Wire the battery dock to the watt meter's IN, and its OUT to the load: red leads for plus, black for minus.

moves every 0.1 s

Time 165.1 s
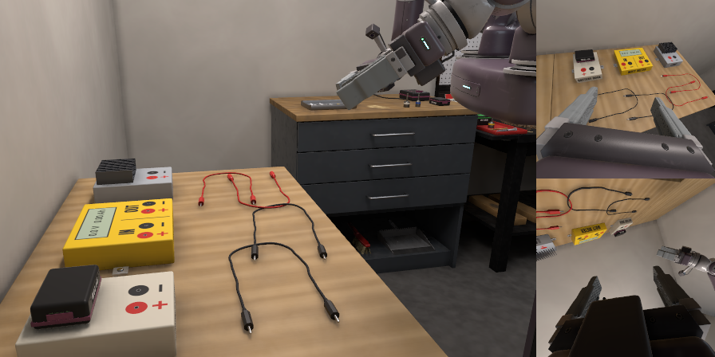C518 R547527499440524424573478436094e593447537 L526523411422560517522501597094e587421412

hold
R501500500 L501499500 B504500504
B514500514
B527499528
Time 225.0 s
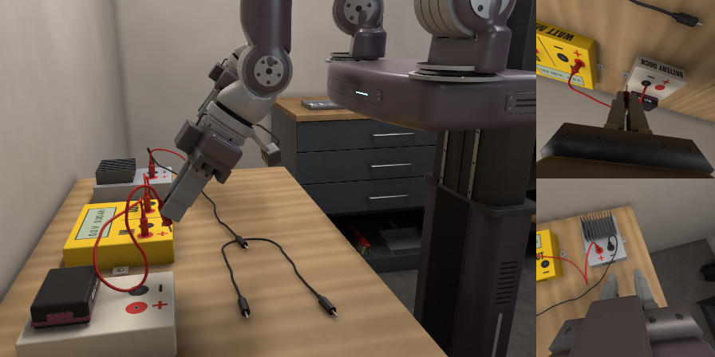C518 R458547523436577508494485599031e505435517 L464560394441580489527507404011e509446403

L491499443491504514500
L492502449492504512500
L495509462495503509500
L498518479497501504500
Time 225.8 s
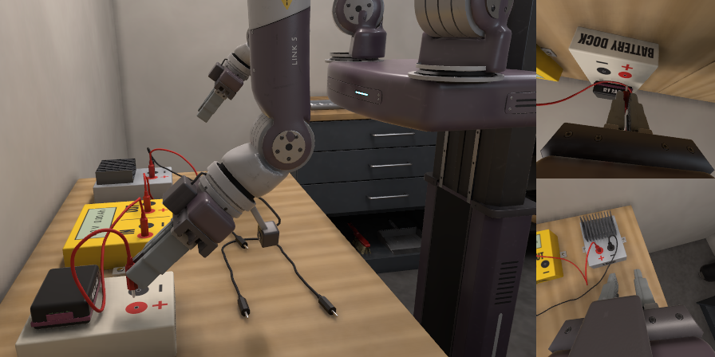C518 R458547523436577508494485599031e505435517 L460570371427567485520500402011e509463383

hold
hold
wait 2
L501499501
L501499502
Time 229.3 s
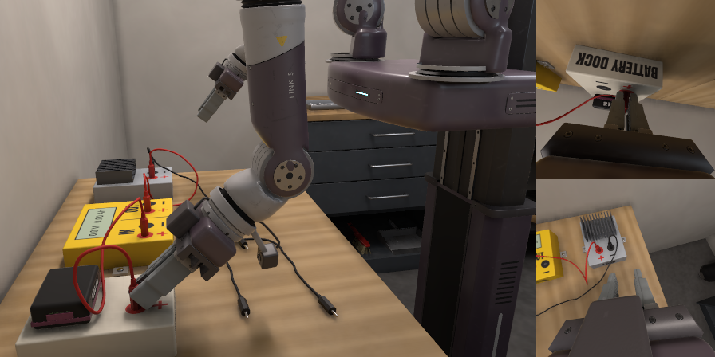C518 R458547523436577508494485599031e505435517 L460578372426566484520500402011e506471383

L501497501
hold
hold
hold
L501499501
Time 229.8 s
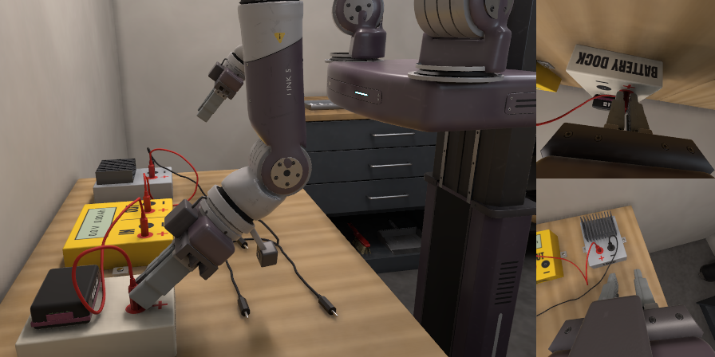C518 R458547523436577508494485599031e505435517 L460578372427567485520500402011e506470384

hold
L501499501500500500500
hold
R501500500500501500515 L501499501500500500520
R503500496499502498500
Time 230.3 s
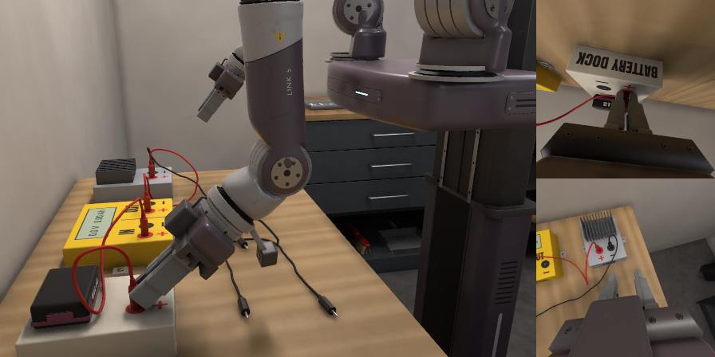C518 R458547523437577508495485599045e505435517 L460578372427567484521500402023e506470384

R505500488496505495500 L502498501
R510501475492510489500 L504495501
R515502463489514484500 L506490501
R517502455487517481500 L513480502
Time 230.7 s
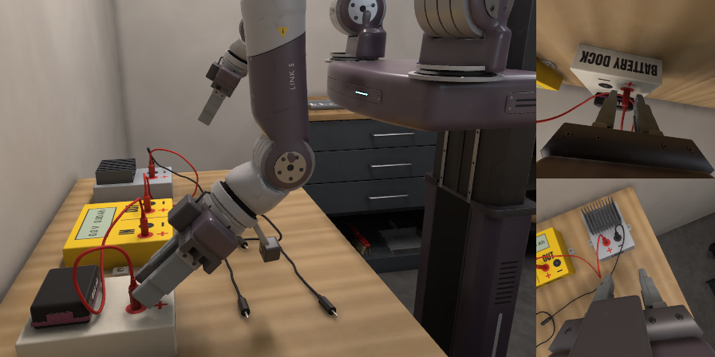C518 R461548515447584508504493600046e507431509 L461576373427567484521500402031e507468384

R518501452485518480500 L518470504
R517500455486516482500 L519466504
R514499460487514483500 L518465504500500500500
R511499463488513485500 L519468503499499498500
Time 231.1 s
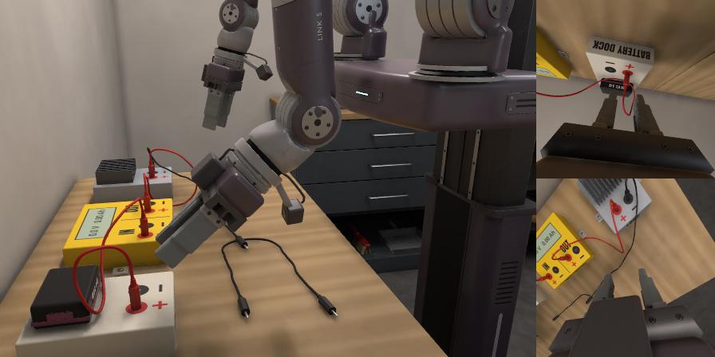C518 R469549493476597498532509594046e503427500 L469562374427567484521500402031e514454385

R510500466489512487500 L522473500498497495500
R511500470490511487500 L525477499497495494500
R511500469490511487500 L528478498496494493500
R513506462488514484500 L534481498495492490500
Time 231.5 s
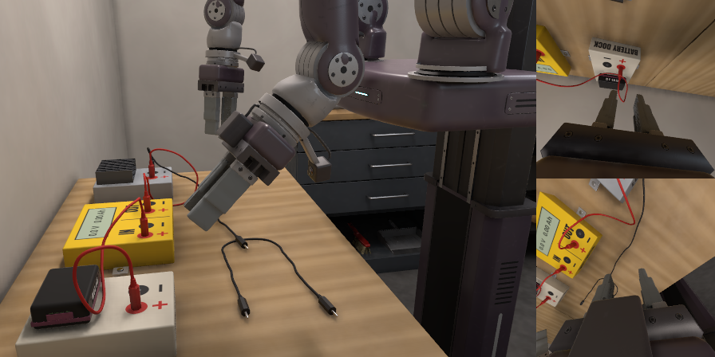C518 R473550479494599486551515585046e499428495 L479551374435572477527494404031e522441390

R515514453486517481500 L536487497494491489500
R515524449485518480500 L524493498496494493500
R514532448484518480500 L509498499
R514536448484519480500 L502500499499499499500
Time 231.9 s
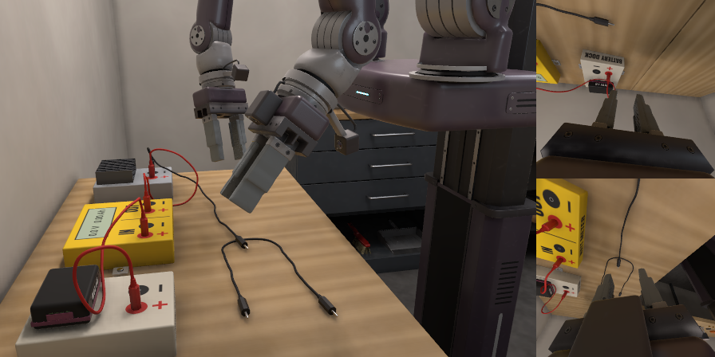C518 R480560457517592465575511566046e490441486 L490548373444577468534485407031e526434394

R514536450484519481500
R512535459486516484500
R509533469489512488500
R505527483493507493500
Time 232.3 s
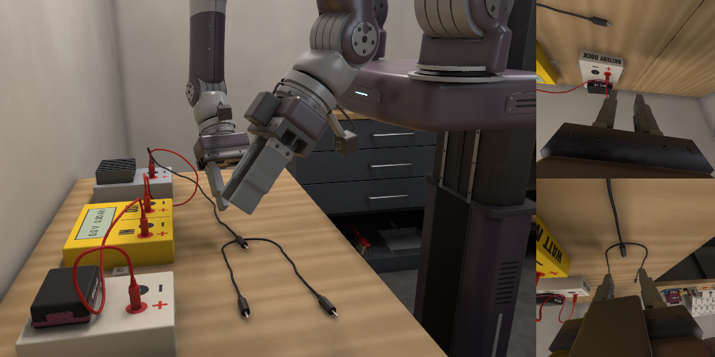C518 R485576438528578444589501545046e481463477 L490548373445577467534485407031e526434394

R502520495497503497500
R500510500
R500503501
hold
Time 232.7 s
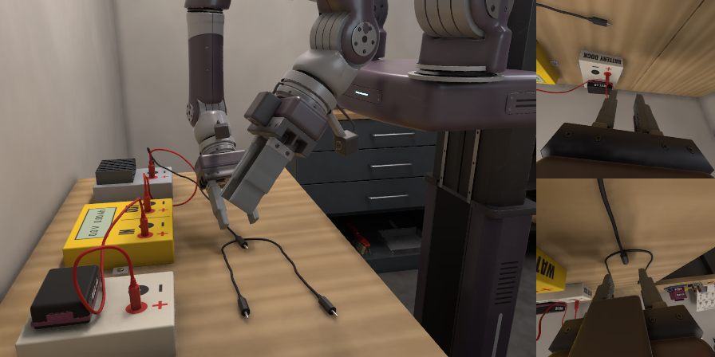C518 R485581436529576441590500543046e480470476 L490548373445577467534485407031e526434394

hold
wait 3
R501500502
R501500503
hold
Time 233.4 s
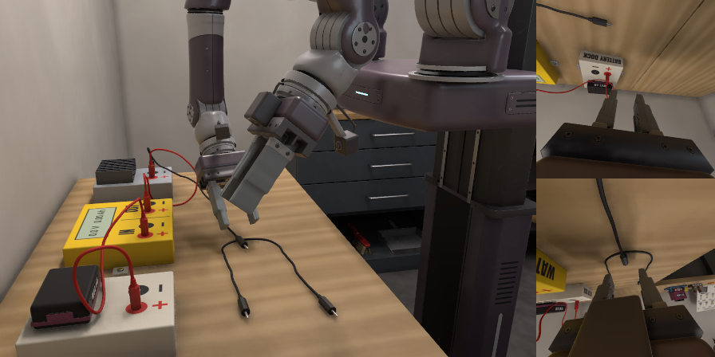C518 R485582437528576441590500543046e479470477 L490548373445577467534485407031e526434394

hold
hold
R501501501500501500478
R501504502
R501507502
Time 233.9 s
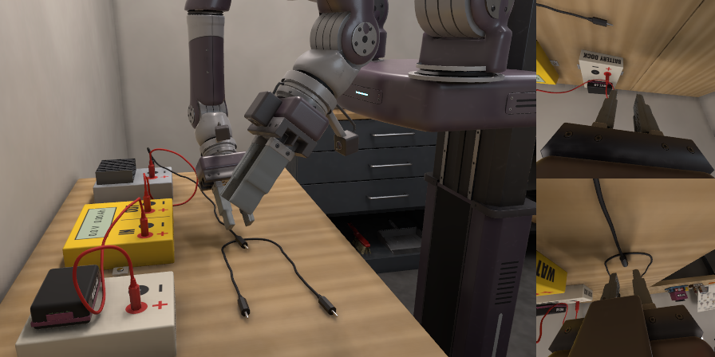C518 R486583437528576441591500542024e479471477 L490548373445577467534485407031e526434394

R502509502499500501500
R502510502
R501510501
R500508501500501500500
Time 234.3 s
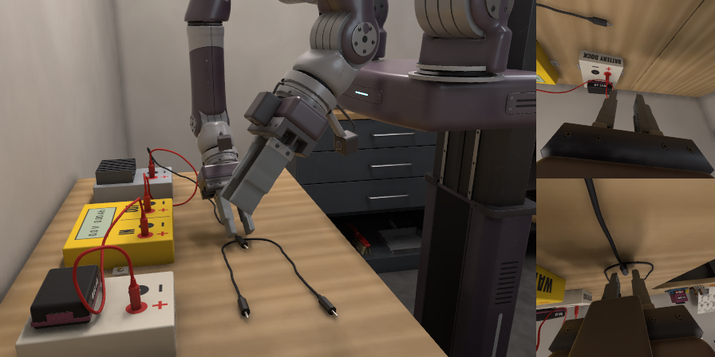C518 R486587438528575440591501542024e478475477 L490548373445577467534485407031e526434394

R500507501
hold
R501501501
hold
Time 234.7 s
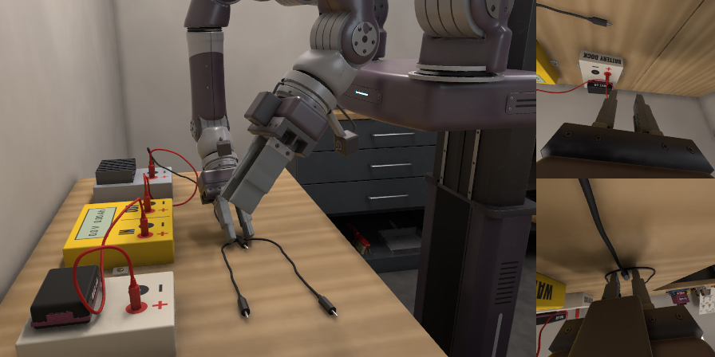C518 R486589438527575440591501542024e478477477 L490548373445577467534485407031e526434394

hold
R501500501500500500476
hold
hold
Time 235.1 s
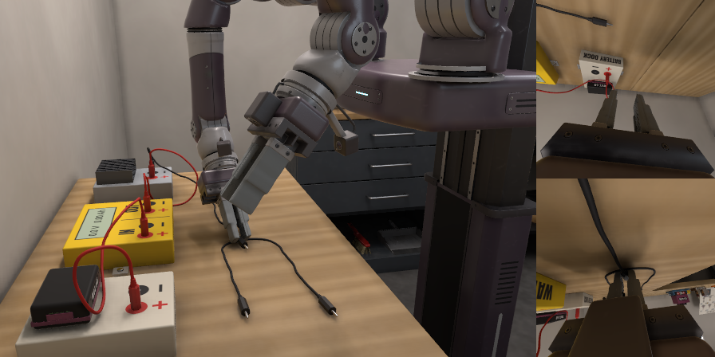C518 R486589438527575440591501542012e478477477 L490548373445577467534485407031e526434394

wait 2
R501497501
R501492501
R501481500
R501471501501499501500
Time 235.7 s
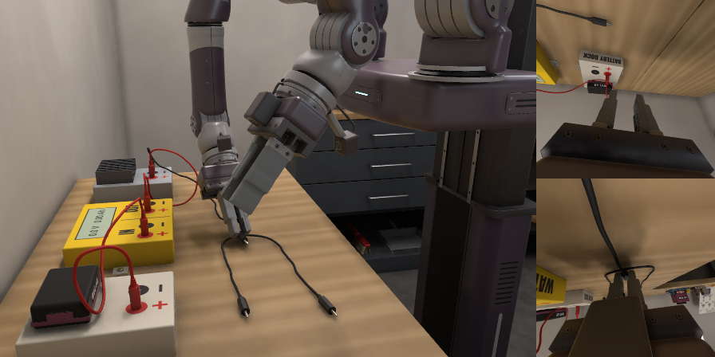C518 R486585438527575440591501542011e479473477 L490548373445577467534485407031e526434394

R499465505505495506500
R497465511510492511500
R494474518515488516500
R489484526519485520500
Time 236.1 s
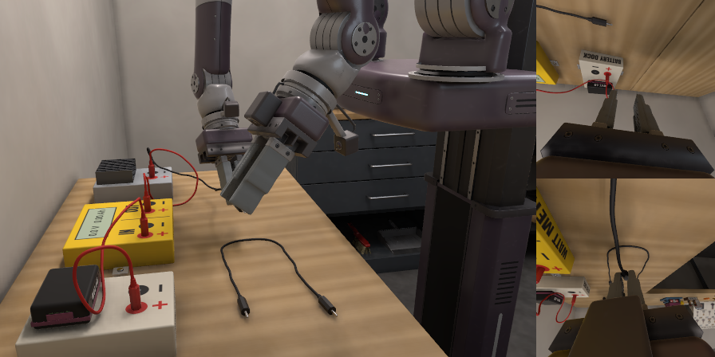C518 R484572442520586454585508552011e486455477 L490548373445577467534485407031e526434394

R483493534521484522500
R479499539521484522500
R477501536518485520500
R475501531515486518500
